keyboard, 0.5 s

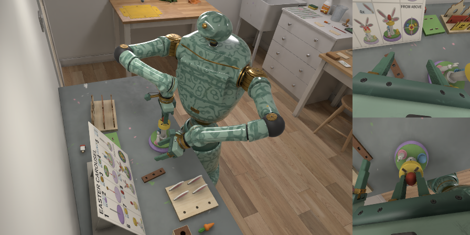R 25 853 910, 1 100 0, -28 1 96, 24. L 9 897 745, -76 65 9, 11 0 99, 78. Base. Camera 1023, 6 68 73, 100 -10 0

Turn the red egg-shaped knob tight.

R> f4 s1 e4 x10
